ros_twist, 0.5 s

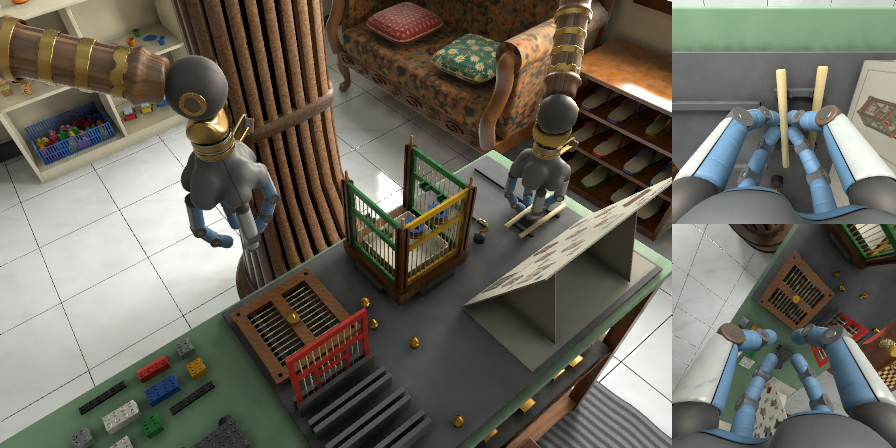R 462 -359 340, 0 0 -100, 100 -8 0, 37, tips 0 -28 179, 28 0 179, 0 28 179, -28 0 179. L 572 335 34, 0 0 -100, 71 71 0, 15, tips 0 18 178, 17 -2 177, 2 -17 177, -18 2 178. Base. Camera 1054 -528 973, -58 35 -73, 58 81 -7

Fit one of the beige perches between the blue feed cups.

right_twist: {linear: {x: 0.000, y: 0.000, z: 0.000}, angular: {x: 0.00, y: 0.00, z: 0.00}}
right_gripper: {position: 0.037}
right_thumb: {thumb_x: 0.000, thumb_y: 0.000, thumb_z: 0.000}
right_index: {index_x: 0.000, index_y: 0.000, index_z: 0.000}
right_middle: {middle_x: 0.000, middle_y: 0.000, middle_z: 0.000}
right_ring: {ring_x: 0.000, ring_y: 0.000, ring_z: 0.000}
left_twist: {linear: {x: -0.003, y: -0.012, z: 0.077}, angular: {x: 0.00, y: 0.00, z: 0.00}}
left_gripper: {position: 0.000}
left_thumb: {thumb_x: 0.000, thumb_y: 0.000, thumb_z: 0.000}
left_index: {index_x: 0.002, index_y: 0.005, index_z: 0.000}
left_middle: {middle_x: -0.002, middle_y: -0.001, middle_z: 0.001}
left_ring: {ring_x: 0.000, ring_y: -0.003, ring_z: 0.000}
cmd_vel: {linear: {x: 0.000, y: 0.000}, angular: {z: 0.000}}
